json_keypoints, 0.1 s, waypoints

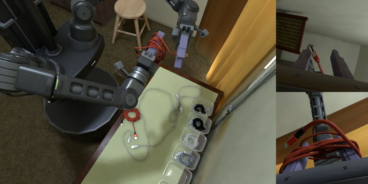R 517 120 508, -6 99 14, 18 -12 98, 60. L 626 65 519, 29 -96 0, 1 0 100, 43. Camera 719 -361 1045, -25 41 -87, 86 52 0
{"right": {"points": [524.5, 1.7, 491.5, 509.5, 125.2, 468.6, 524.3, 115.5, 546.9]}, "left": {"points": [591.0, 179.8, 518.7, 626.4, 65.2, 550.4, 625.7, 64.9, 487.0]}}

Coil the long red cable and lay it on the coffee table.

{"right": {"points": [524.3, 1.5, 491.9, 509.0, 125.2, 467.9, 524.0, 115.2, 548.2]}, "left": {"points": [619.7, 191.0, 488.4, 656.0, 76.7, 520.3, 654.9, 76.3, 456.8]}}
